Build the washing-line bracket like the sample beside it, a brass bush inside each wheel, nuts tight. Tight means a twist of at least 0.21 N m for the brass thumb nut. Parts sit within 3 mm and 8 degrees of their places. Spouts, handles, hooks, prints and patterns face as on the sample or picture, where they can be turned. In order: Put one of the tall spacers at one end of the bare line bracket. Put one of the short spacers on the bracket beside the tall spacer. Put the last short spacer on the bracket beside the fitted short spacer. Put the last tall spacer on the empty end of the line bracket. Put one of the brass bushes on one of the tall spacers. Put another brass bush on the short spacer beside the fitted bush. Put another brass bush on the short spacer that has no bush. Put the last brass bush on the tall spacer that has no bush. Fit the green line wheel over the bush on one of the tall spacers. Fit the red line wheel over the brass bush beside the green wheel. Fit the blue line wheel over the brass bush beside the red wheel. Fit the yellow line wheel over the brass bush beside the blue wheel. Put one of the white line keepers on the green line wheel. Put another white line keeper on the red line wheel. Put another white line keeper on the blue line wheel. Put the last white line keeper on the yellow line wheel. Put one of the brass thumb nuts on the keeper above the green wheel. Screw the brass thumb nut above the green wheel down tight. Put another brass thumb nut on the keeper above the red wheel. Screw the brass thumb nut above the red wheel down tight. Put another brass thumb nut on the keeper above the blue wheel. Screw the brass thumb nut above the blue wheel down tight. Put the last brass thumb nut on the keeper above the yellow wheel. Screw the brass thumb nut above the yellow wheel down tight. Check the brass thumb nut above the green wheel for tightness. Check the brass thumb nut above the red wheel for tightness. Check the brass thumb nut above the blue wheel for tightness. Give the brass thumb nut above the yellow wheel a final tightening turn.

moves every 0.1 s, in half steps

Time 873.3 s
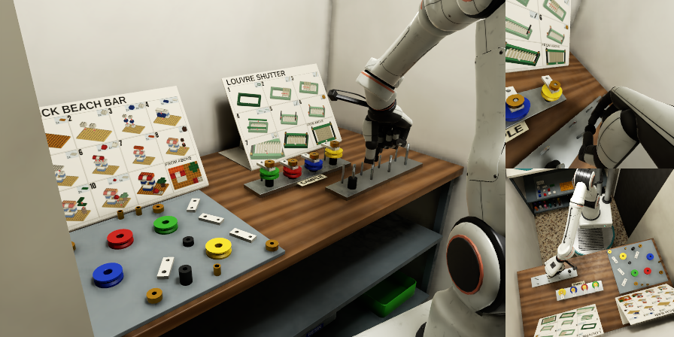C524 R589608505500600501553499585007t525546655i525585656m509563590r486560580l469559573e584493383

hold
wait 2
R501500498
R501504498
R501508498
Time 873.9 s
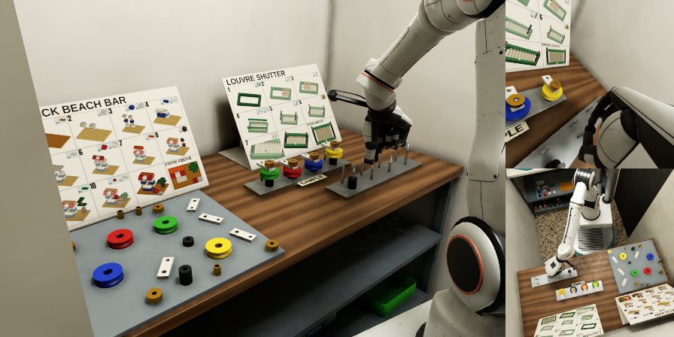C524 R589608504500600501552499585007t525546655i525585656m509563590r486560580l469559573e584493383

R501508498500502500500
R501506498
R501504498
R501504498
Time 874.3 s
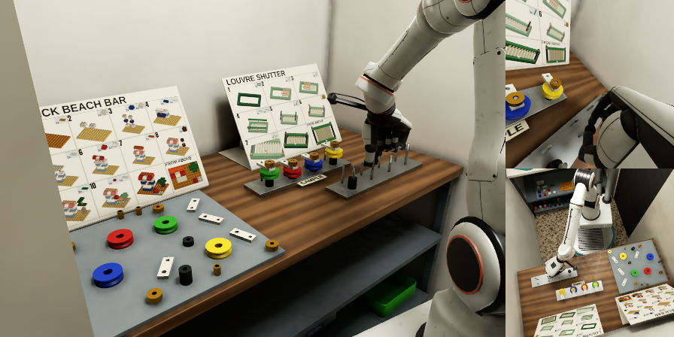C524 R589610504500600501553499585007t525546655i525585656m509563590r486560580l469559573e584494384

R501504498
R501504498
hold
hold
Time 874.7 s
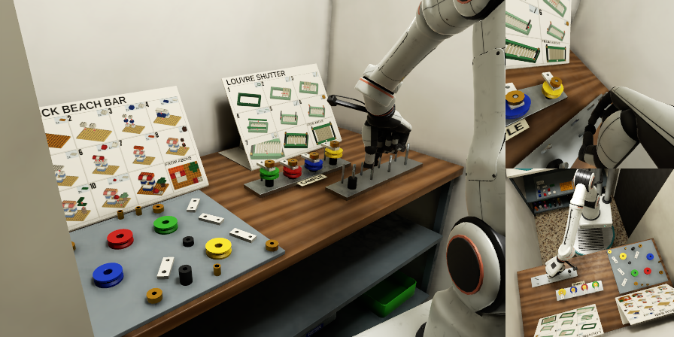C524 R589611504500600501553499585007t525546655i525585656m509563590r486560580l469559573e584494385

hold
R500508500
R500518500
R499528497
